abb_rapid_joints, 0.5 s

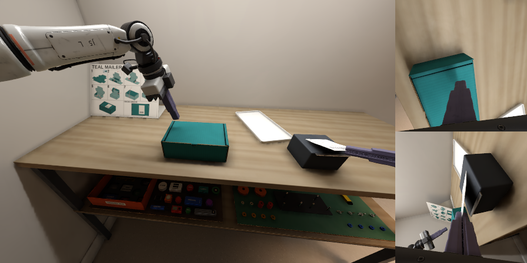R joints 134 107 -126 99 -35 57 37, 466 -402 115, 65 71 -26, -37 0 -93, 0. L joints 120 27 -108 70 -64 76 -54, 606 125 133, 26 -22 -94, 96 -4 28, 0. Torso joints 195. Base. Head 4 34. Camera 158 7 364, 83 6 -55, 7 -100 0
T_ROB_R: MoveAbsJ [134.3,107.1,-125.5,99.4,-35.4,57.2,37.4], vmax, fine, tool0;
T_ROB_R: g_MoveTo 0.1;
T_ROB_L: MoveAbsJ [119.8,26.5,-107.8,69.8,-63.8,75.8,-53.7], vmax, fine, tool0;
T_ROB_L: g_MoveTo 0.0;
Set_torso [195.4];
Set_base [0.0,0.0,0.0];
Set_head [4.3,33.7];

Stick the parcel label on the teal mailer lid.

T_ROB_R: MoveAbsJ [135.4,105.1,-119.2,99.3,-37.6,60.2,45.6], vmax, fine, tool0;
T_ROB_R: g_MoveTo 0.0;
T_ROB_L: MoveAbsJ [119.8,26.5,-107.9,69.9,-63.9,75.7,-53.7], vmax, fine, tool0;
Set_torso [196.3];
Set_base [0.1,0.1,0.0];
